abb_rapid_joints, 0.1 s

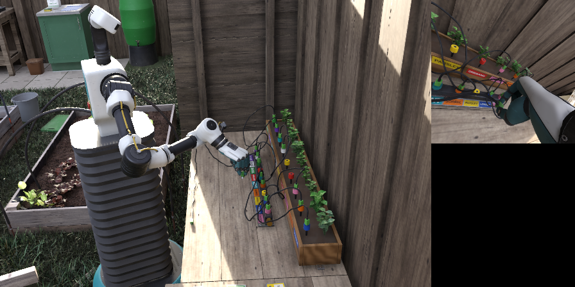R joints -16 64 121 12 -78 79, 403 -497 161, 11 -15 -98, 68 -71 19, 1, tips 15 35 123, 17 56 125, 7 45 63, -10 42 56, -22 42 51. Torso joints 420. Base. Camera -161 -1841 1066, 29 84 -47, 93 -35 -6
MoveAbsJ [-16.2,64.0,120.6,12.4,-77.7,78.9], vmax, fine, tool0;
g_MoveTo 0.8;
Set_thumb [14.7,34.9,123.4];
Set_index [16.6,56.4,125.1];
Set_middle [6.8,44.9,63.2];
Set_ring [-10.1,41.7,56.2];
Set_little [-21.7,41.5,50.8];
Set_torso [419.5];
Set_base [0.0,0.0,0.0];

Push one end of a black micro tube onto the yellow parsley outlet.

MoveAbsJ [-12.1,60.4,118.3,11.1,-77.3,84.1], vmax, fine, tool0;
g_MoveTo 0.0;
Set_thumb [18.8,60.9,112.4];
Set_index [21.0,30.4,112.1];
Set_middle [6.8,44.9,63.1];
Set_ring [-10.0,43.2,55.6];
Set_little [-21.1,40.7,51.4];
Set_base [0.0,0.1,0.0];
